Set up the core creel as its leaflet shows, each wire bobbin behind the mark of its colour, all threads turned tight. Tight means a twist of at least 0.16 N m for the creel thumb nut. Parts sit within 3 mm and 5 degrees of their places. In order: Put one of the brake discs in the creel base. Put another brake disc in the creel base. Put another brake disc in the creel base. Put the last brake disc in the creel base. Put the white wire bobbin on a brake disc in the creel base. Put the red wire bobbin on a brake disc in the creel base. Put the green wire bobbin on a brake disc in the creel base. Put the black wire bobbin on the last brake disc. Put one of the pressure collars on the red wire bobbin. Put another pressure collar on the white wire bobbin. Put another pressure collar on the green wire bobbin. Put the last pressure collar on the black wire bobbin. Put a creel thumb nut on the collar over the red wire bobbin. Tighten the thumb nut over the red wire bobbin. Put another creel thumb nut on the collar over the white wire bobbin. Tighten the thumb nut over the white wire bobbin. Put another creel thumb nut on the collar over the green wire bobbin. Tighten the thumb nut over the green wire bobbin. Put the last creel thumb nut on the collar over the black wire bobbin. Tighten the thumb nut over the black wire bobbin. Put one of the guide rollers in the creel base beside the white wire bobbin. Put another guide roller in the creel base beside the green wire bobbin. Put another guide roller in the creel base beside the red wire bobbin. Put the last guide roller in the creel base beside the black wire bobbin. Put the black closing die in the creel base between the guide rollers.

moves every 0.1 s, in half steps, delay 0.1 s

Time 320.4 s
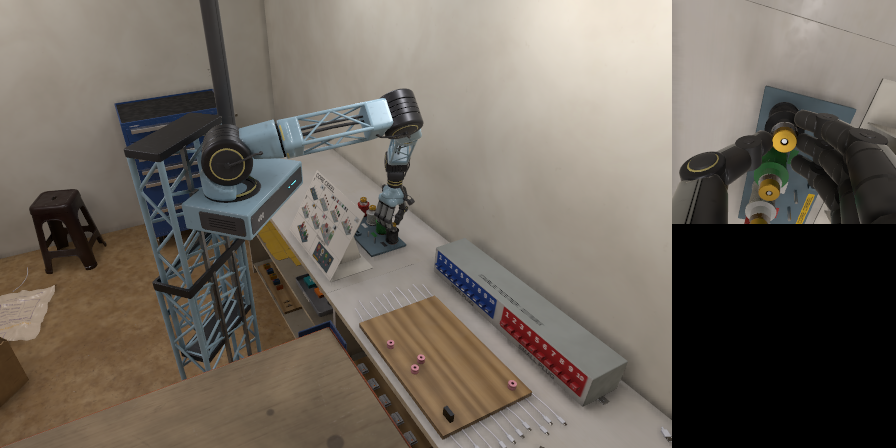C532 R558761666500600501411500454025t500475676i530520677m500523678r470520677e545612583

R500500497497602500500t500508498i500498500e443416610
R500500497497602500500t500509498m500494499r500498500e446436594
R501500496499602501500t500510497
R500500494499604501500t500509497
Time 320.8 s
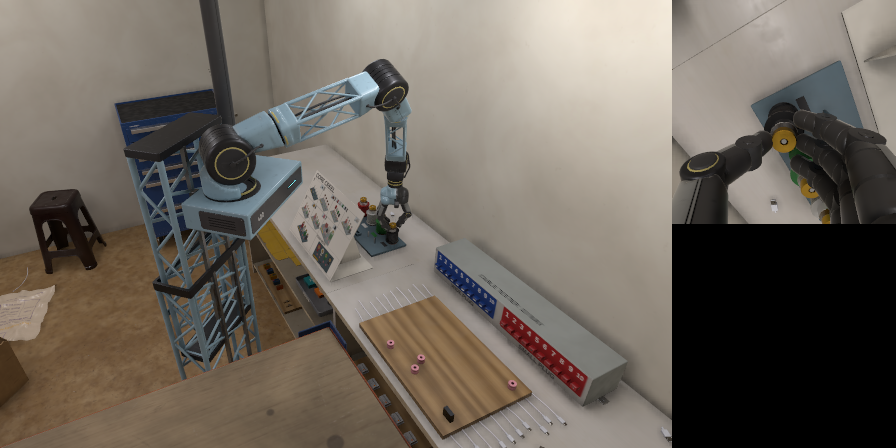C532 R559761666500600501403500525025t500476676i530519677m500524678r470519677e536599601

R500502494499608501500m500492498
R497502497497610500500i500498500m500490498r500499500
R496500496497610500500
R496500496497614500500
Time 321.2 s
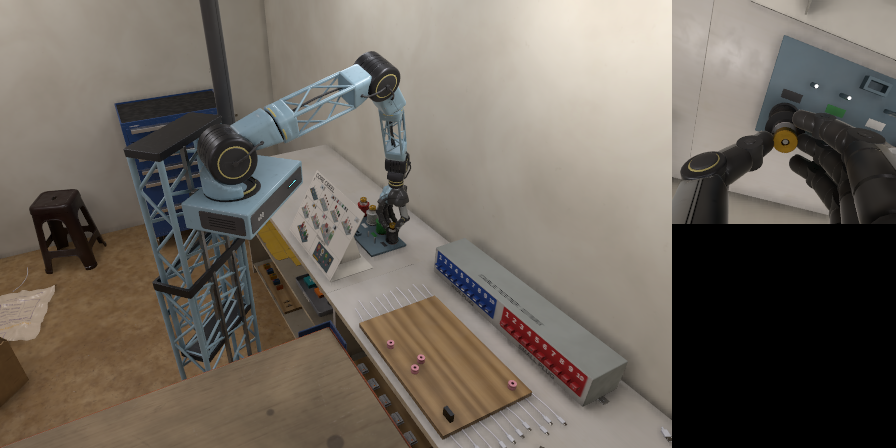C532 R559761666500600501449499586024t500477675i530517677m500524679r470518677e530595610

R496502496497616500500
R497502497499616499500
R497502497500616500500
R496500499499616501500
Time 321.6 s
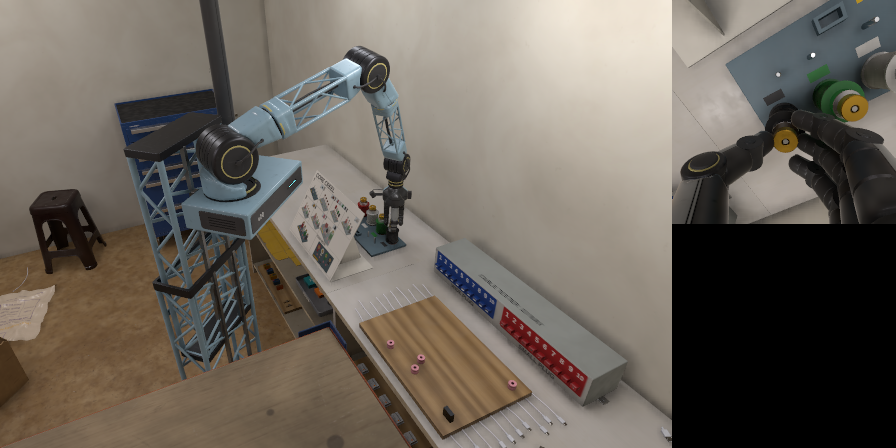C532 R559761665500600501530499596024t500477675i530517677m500524679r470518677e523592619

R496500499499616501500
R497502500497614500500
R497502500497614500500t500508498m500489497r500499500
R497502500499614499500
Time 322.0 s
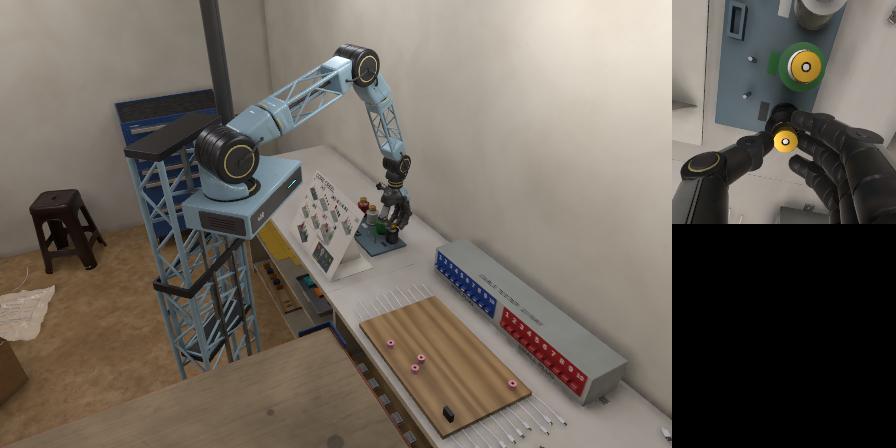C532 R558761665500600501591500542024t500477675i530517677m500524679r470517677e515592628

R500502500499614499500e456504547
R500500500500614500500
R500502500500614500500
R501502501499614501500
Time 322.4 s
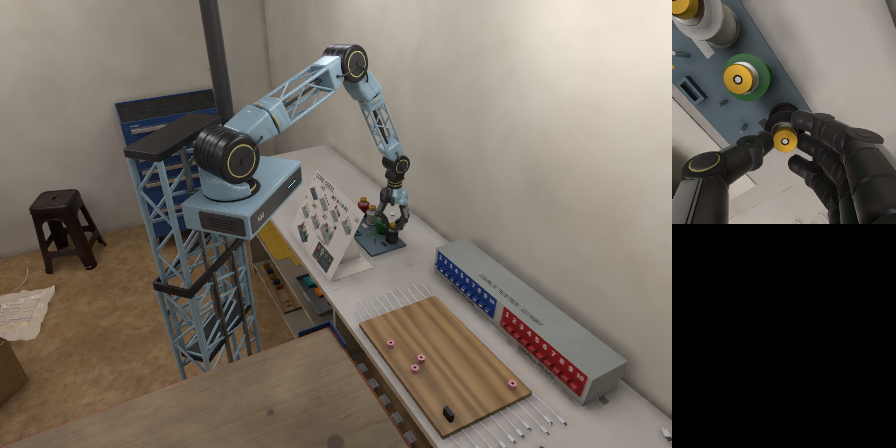C532 R558761666500600501592500461024t500476676i530517677m500523679r470517677e507592636

R501502501497614500500
R503502500499612499500
R504500498499608499500
R504502498499606499500
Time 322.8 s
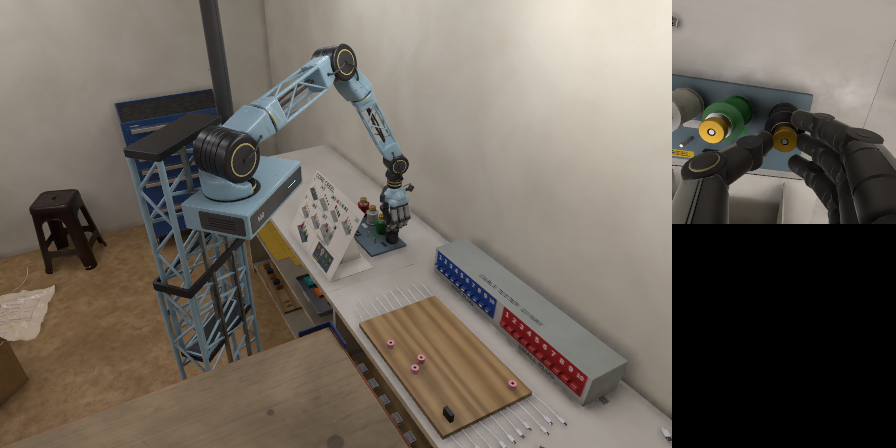C532 R557761666500600501534501406024t500476676i530517677m500523679r470517677e499595644

R504502498499598499500
R504502496499580499500
R504502496500550500500t500506498m500494498
R504502496500500500500t500501500m500498500
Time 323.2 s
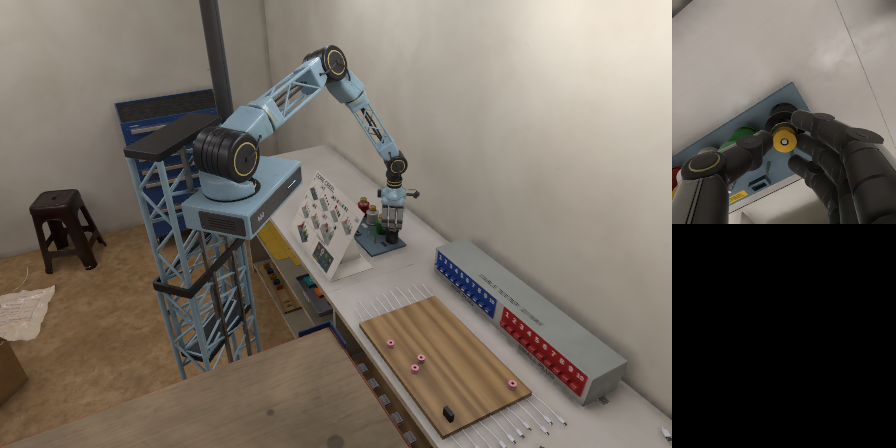C532 R557761667500600501478501403024t500476676i530517677m500524679r470517677e492598650

R502502494500454500500t500499500m500501500
R504502493500418500500i500501500r500501500
R500502494500400500500t500499500i500502500r500502500
R498500496500390500500m500501500
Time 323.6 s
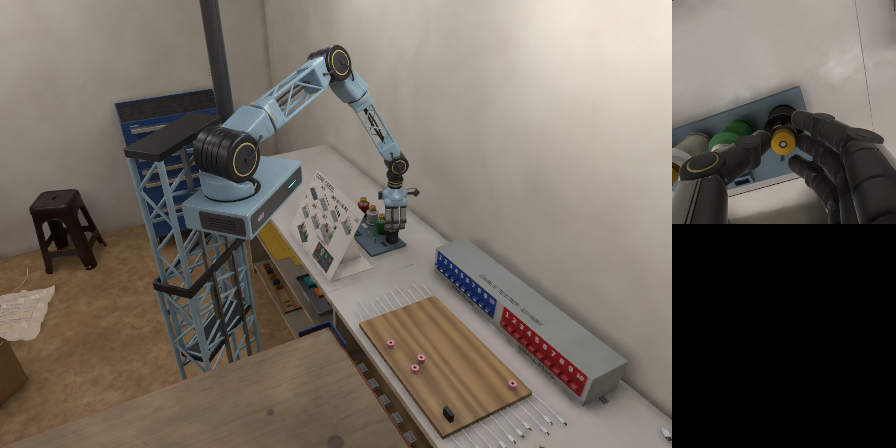C532 R558761666500600501525501403028t500473676i530517677m500524679r470517677e498596645

R498500496500386500500i500502501m500497499r500502501
R500500497500384500500t500503499i500502501r500502501
R500500497501384501500t500506498i500500501m500496498r500500501
R501498499501392501500t500509497i500497499m500495498r500497499
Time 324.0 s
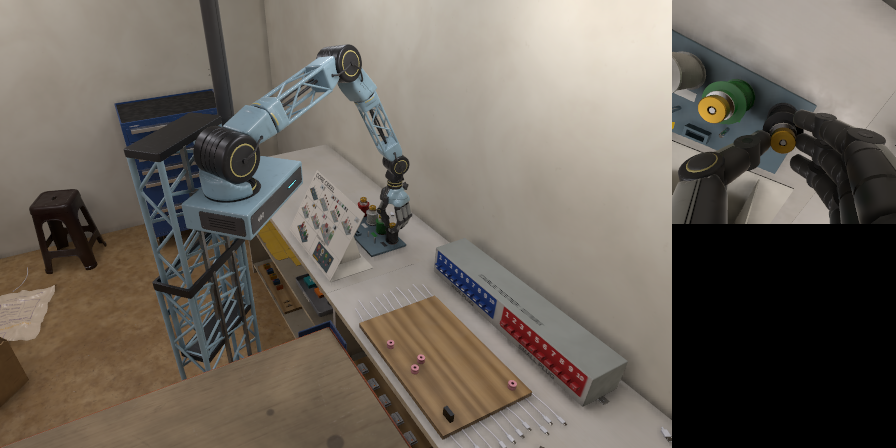C532 R558762665500600500589500454026t500474676i530519678m500523678r470520678e507593637

R501498499501406501500t500510497i500496499m500493498r500496499
R500498500500434500500
R500498500501470499500i500498499r500498499
Ri500498499m500492498r500498499
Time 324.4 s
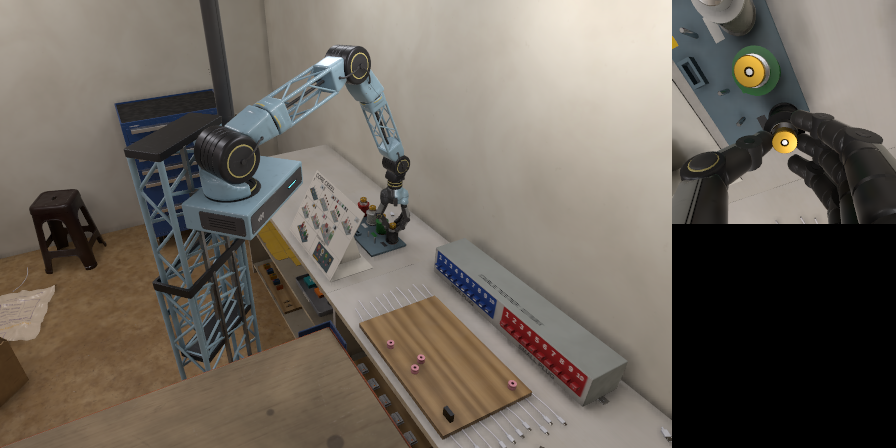C532 R558762665501600500600499502024t500476676i530516677m500524678r470516677e511592632

Rm500491498
Ri500499500r500499500
hold
hold
R500498500499510501500t500517494i500495499m500487496r500495499
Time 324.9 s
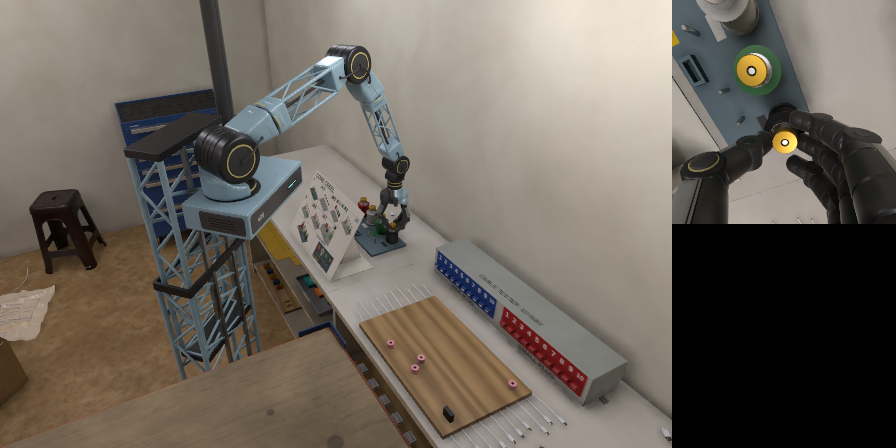C532 R558762665501600501600499501024t500476676i530514676m500523679r470515676e511592632

R500498500499526501500t500527488i500490496m500481493r500490496
R500498500500546500500t500529487i500490496m500479493r500490496
R501498499500562500500t500528487i500492497m500477492r500492497
R503498500500560500500m500475491
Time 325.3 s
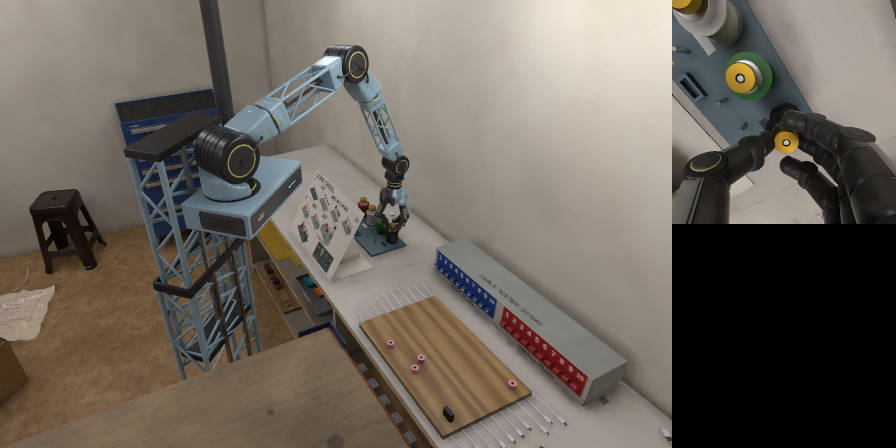C532 R557762666500600500596500472022t500479675i530504673m500525679r470504673e508592635

R506498500500548500500
R504498498500538500500m500474491
R505498497500534500500
R505498497500530500500
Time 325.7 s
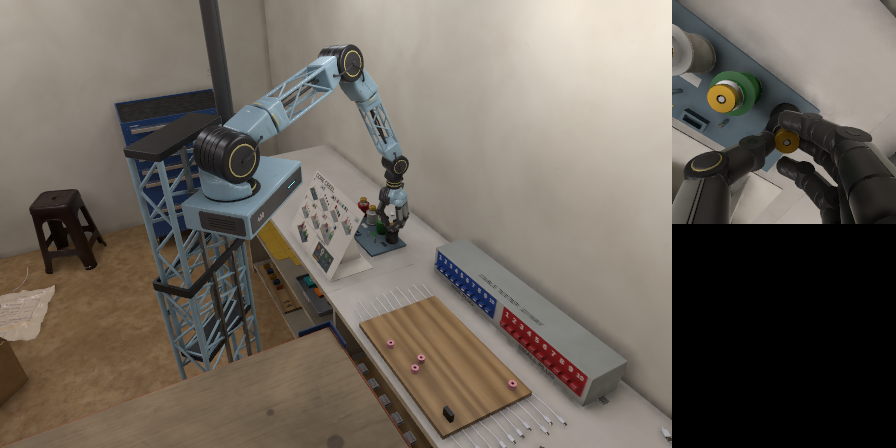C532 R557762666500600500583500445022t500479675i530502672m500525679r470502672e505593638

R505498497500530500500
R505498497500530500500
R505498497500530500500
R505498497500530500500
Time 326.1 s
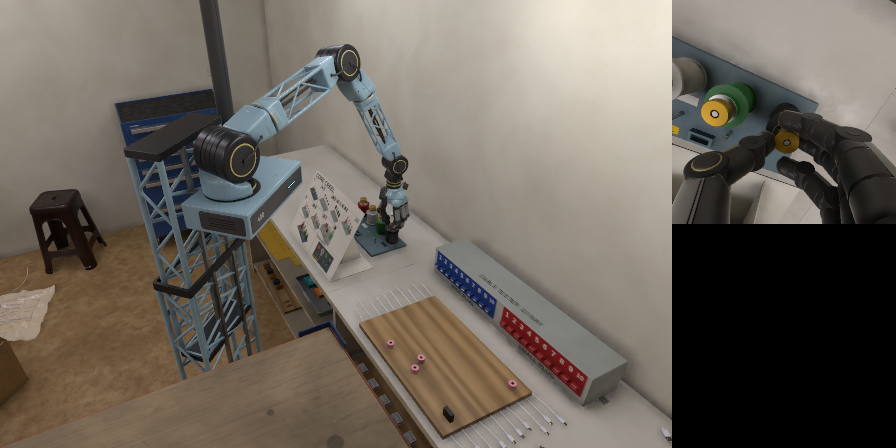C532 R557762666500600500570500429022t500479675i530502672m500525679r470502672e503594641

R507498495501530501500
R505498494501530501500
R505498494500530500500
R505498494500530500500
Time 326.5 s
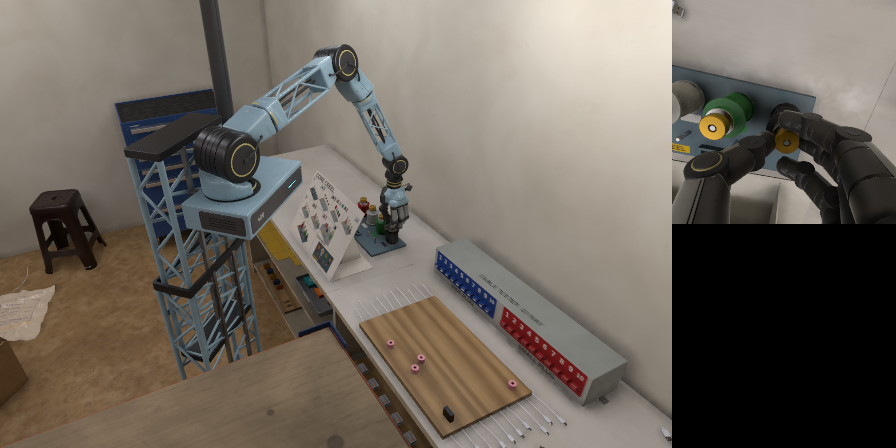C532 R557762667500600500553500416022t500479675i530502672m500525679r470502672e501595642

R505498494500528500500
R505498494500530500500
R505498494500530500500
R505498494500530500500
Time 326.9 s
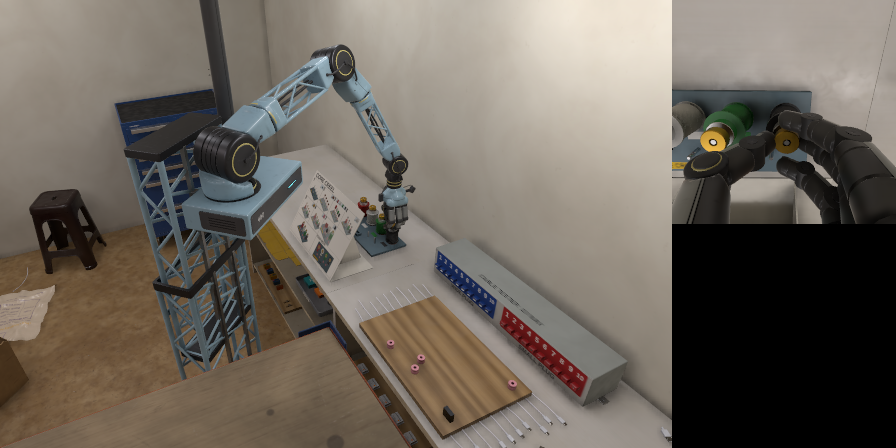C532 R557762667500600500535500406022t500479675i530502672m500525679r470502672e499596644

R504498493500530500500t500526488m500473490
R504498493500530500500
R504498493501530499500
R504498493501526499500
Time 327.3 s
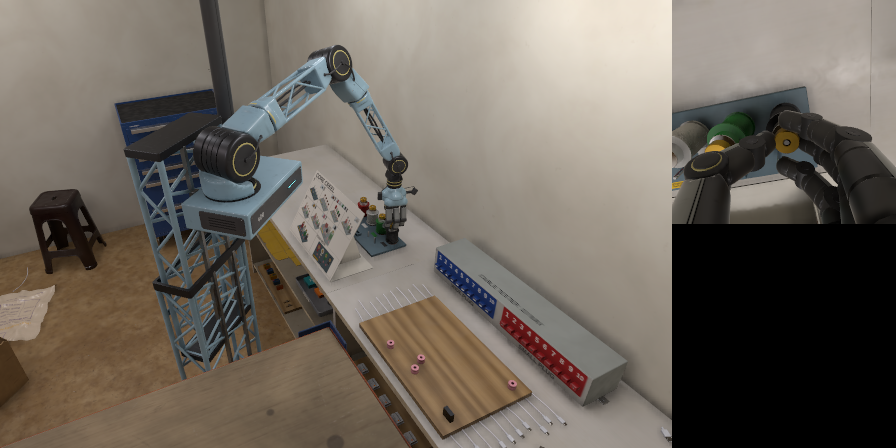C532 R557762667500600500515500401022t500479675i530502672m500525679r470502672e496596646

R505498491500518500500
R505498491500512500500
R505498491500512500500
R504498493500512500500
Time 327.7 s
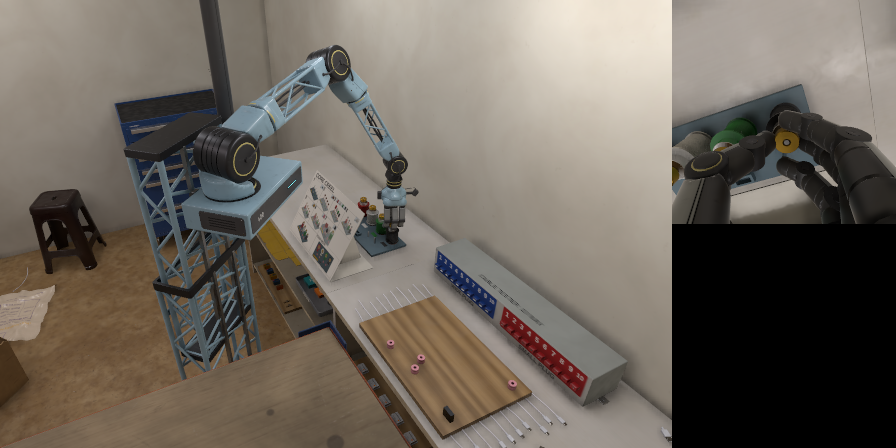C532 R557762667500600500506500400022t500479675i530502672m500525679r470502672e495597647

R507498493500512500500
R507498493500512500500
R507498493500512500500
R508498491501510499500
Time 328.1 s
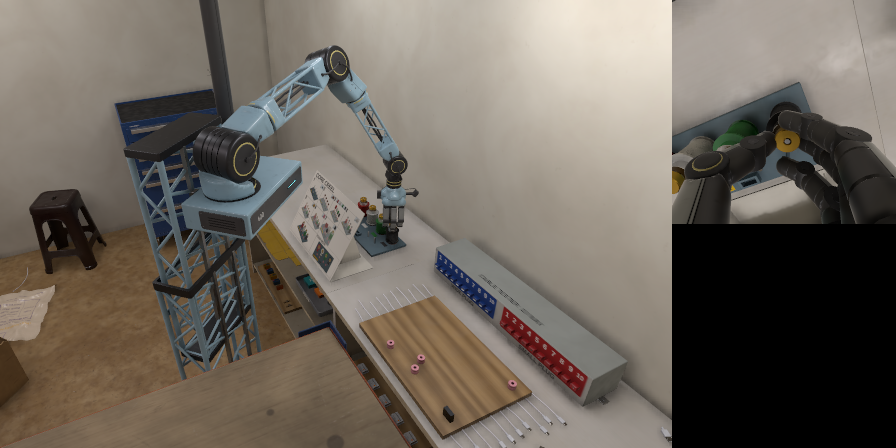C532 R557762667499600500498500400021t500480675i530502672m500525679r470502672e495597648

R508498491501510499500
R508498491500512500500t500524489m500472489
R508498491500512500500
R508498491500516500500
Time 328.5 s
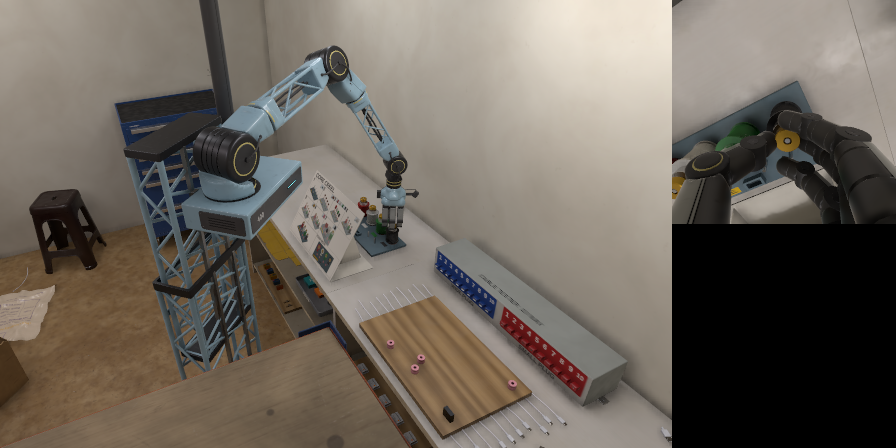C532 R557762667499600500492500400021t500481675i530502672m500525679r470502672e494598648

R509498490500524497500
R509498490500524497500
R500500497500494500500
R500500497
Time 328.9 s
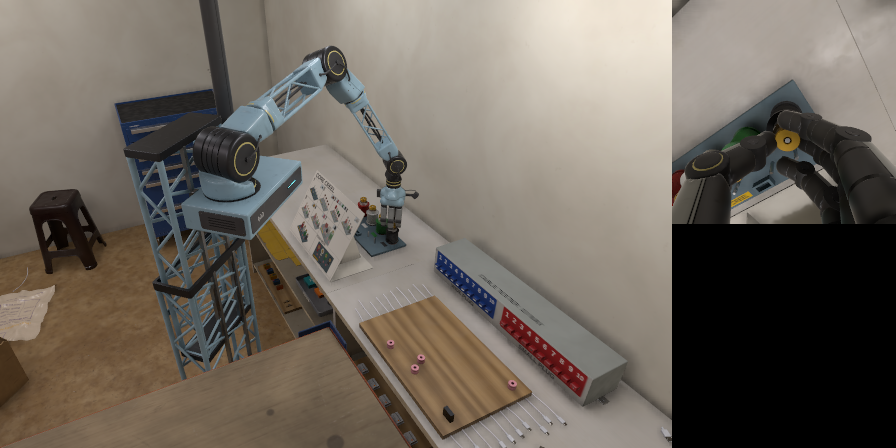C532 R557762668500600500484500401020t500481675i530502672m500525679r470502672e493598649

Ri500499499m500471488
Rt500524489i500497499m500470488r500498500
hold
R500500500500500500500
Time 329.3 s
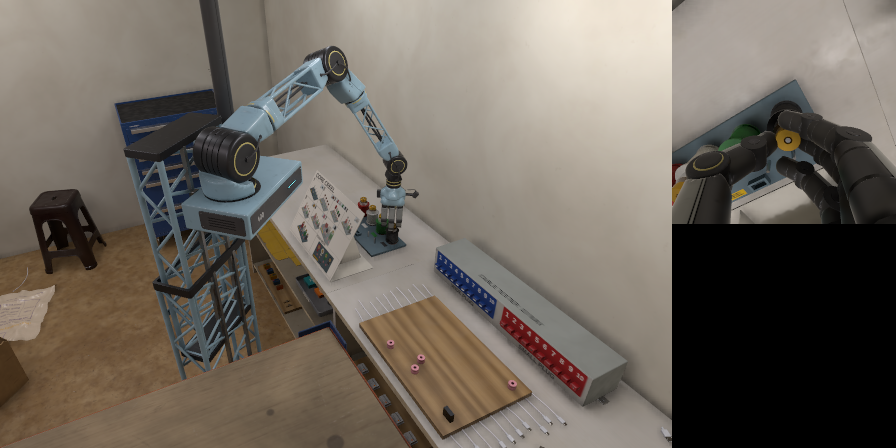C532 R556762668499600500487500401020t500481675i530502672m500525679r470501672e493598649

hold
hold
Ri500497499m500468487
Rt500518493i500498499m500477492
R500498497t500506498i500499500m500491498
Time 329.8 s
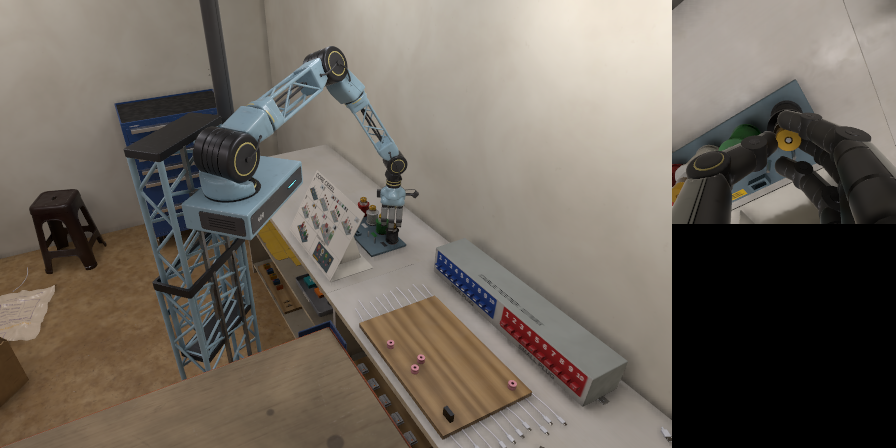C532 R556762668499600500487500401020t500482675i530501672m500525679r470500672e493598649

R500498497501498499500t500499500i500501500m500500501
R500500497m500501500r500501500
R500500497500494500500t500500499i500501500r500502500
R500498497500474500500t500500499i500502500m500501499
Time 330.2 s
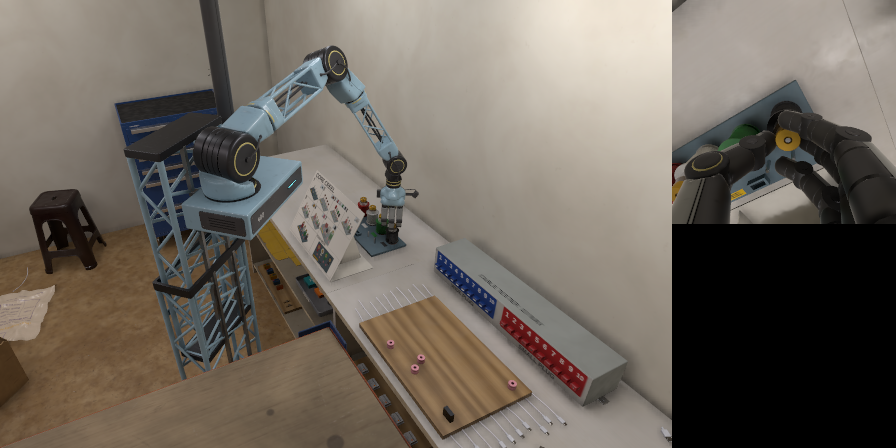C532 R557762668500600500489500401025t500479675i530502672m500527680r470501672e493598649

R500496494500450500500m500500499
R501496493501426501500
R502498494501408501500t500502499
R504498496503412500500
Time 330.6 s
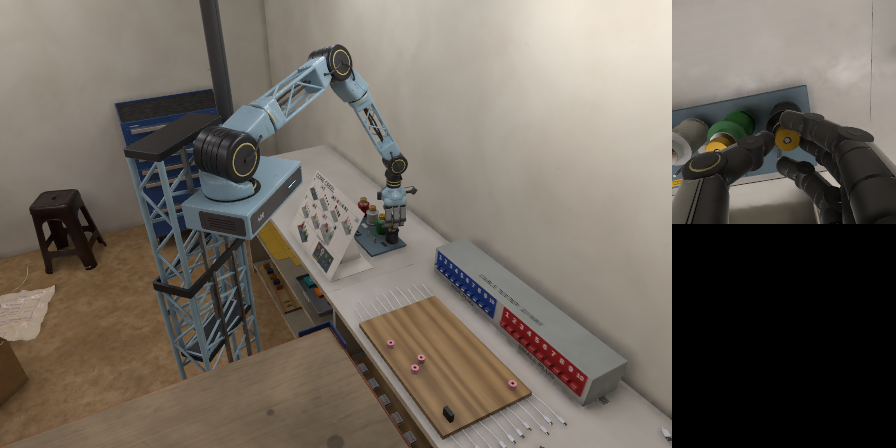C532 R557761667500600500538500408027t500478675i530504672m500528679r470502672e499595644

R503500497501428499500t500499501i500510506m500497499r500511506
R503498497500456500500t500498501i500507506m500498499r500507506
R501498496i500504504
Ri500497501r500498501
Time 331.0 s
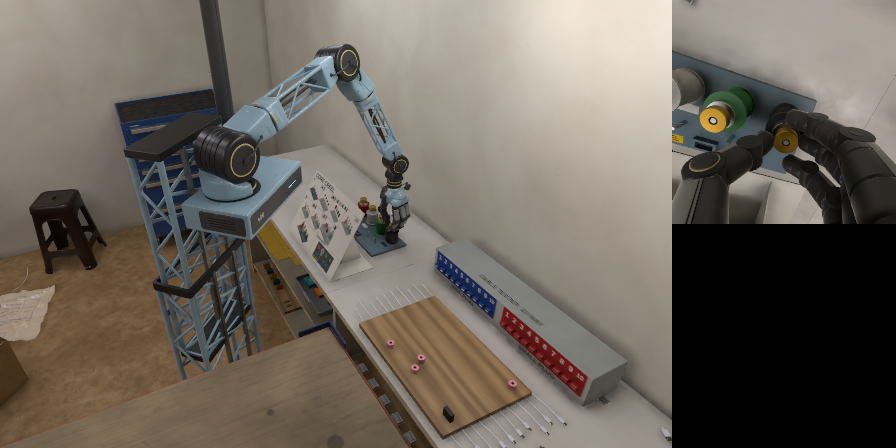C532 R557761666500600500568500427028t500475676i530511678m500526678r470510678e503594640

Rt500501500i500501500r500501500
R500500500500500500500t500505498i500499499m500498499r500499499
Rt500509497i500498499m500496499r500498499
Rt500511497i500496499m500495499r500496499
Ri500497499r500497499
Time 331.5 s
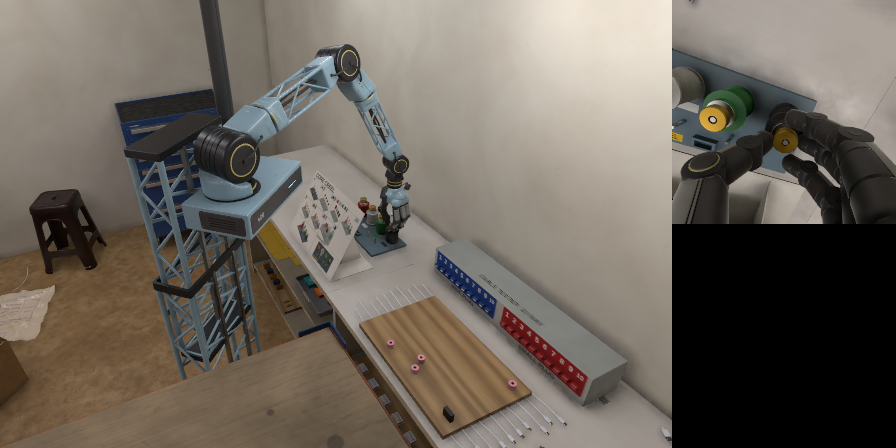C532 R557761666500600500568500427025t500477675i530509677m500526678r470508677e503594640

Rt500509497i500498499m500494499r500498499
hold
hold
R503498497500510500500t500511496i500498499m500492498r500498499
R503498497500520500500t500520491i500493497m500487496r500493497
